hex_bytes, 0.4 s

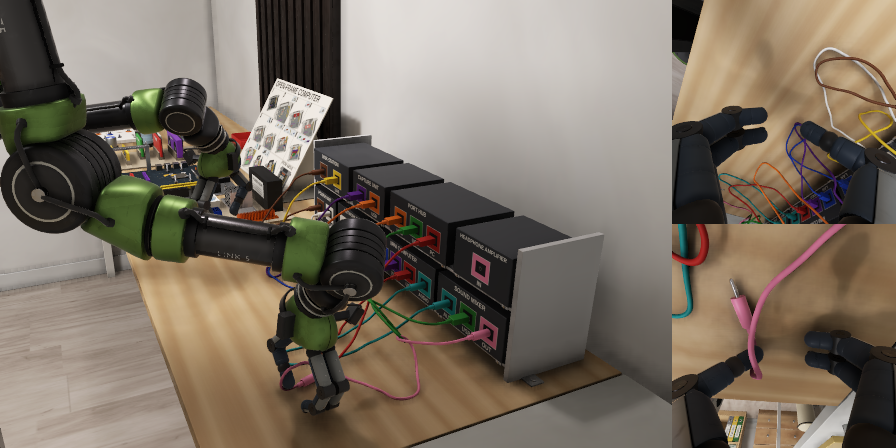R -48 515 686, -11 99 -9, 63 0 -77, 40, tips 0 -29 130, 12 28 131, -12 28 131. L -213 410 1101, 3 100 -2, 58 0 81, 32, tips 0 25 130, 12 -24 131, -12 -24 131. Base. Camera 1305, 0 36 93, 100 0 0

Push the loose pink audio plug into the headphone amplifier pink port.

7EB7C27387F381581DAC9800800800800800800800800800800800800800800800BEE800800800800800800800800800800800800
